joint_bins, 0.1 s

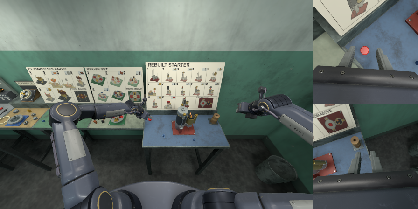R joints 93 31 88 101 113 -48 26, 484 -475 261, 56 -15 -82, -26 -97 0, 21. L joints 21 61 40 89 112 -27 3, 613 64 69, 40 -41 -82, -72 -70 0, 50. Torso joints 535. Base. Head 0 45. Camera 54 -1 749, 71 0 -71, 0 -100 0

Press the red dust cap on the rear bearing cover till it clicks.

128 128 128 128 128 128 128 50 128 129 127 128 127 129 128 115 128 128 128 128 128 128
